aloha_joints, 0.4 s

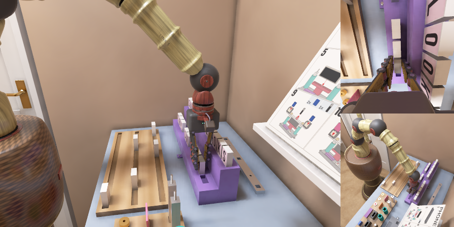R joints 17 36 28 74 0 43 -97, 663 -190 895, 0 0 -100, 98 -18 0, 22. Torso joints 274. Base. Camera 395 -714 1303, 28 88 -38, 95 -31 -2
[0.293, 0.620, 0.493, 1.287, 0.003, 0.743, -1.685, 0.17, 0.274, 0.000, 0.000, 0.000]

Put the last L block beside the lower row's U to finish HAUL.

[0.293, 0.575, 0.475, 1.303, 0.003, 0.789, -1.685, 0.17, 0.274, 0.000, 0.000, 0.000]
